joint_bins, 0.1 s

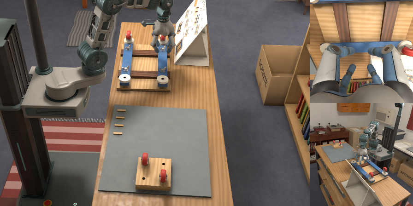R joints -26 -5 14 97 0 68 -12, 537 275 153, 2 2 -100, 72 69 3, 58, tips 0 -39 157, 38 0 157, 0 39 158, -38 0 158. Torso joints 587. Base. Camera 496 -1451 1308, 0 75 -67, 100 2 2

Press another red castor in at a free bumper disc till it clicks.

137 129 119 140 129 125 117 92 128 128 128 128 128 128 128 128 128 128 128 128 128 128 128 128
